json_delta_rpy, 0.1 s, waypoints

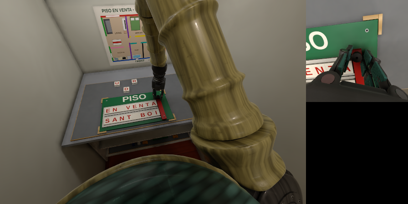R 644 -317 53, 0 0 -100, -59 -80 0, 33. Head -25 48. Camera 122 -34 649, 61 -28 -74, -42 -91 0

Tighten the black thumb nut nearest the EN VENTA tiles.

{"arm": {"position": {"x": -0.6, "y": 1.0, "z": 1.1}, "rotation": {"roll": -0.2, "pitch": 0.1, "yaw": 5.8}}, "head": {"pan": 0.5, "tilt": -0.2}}
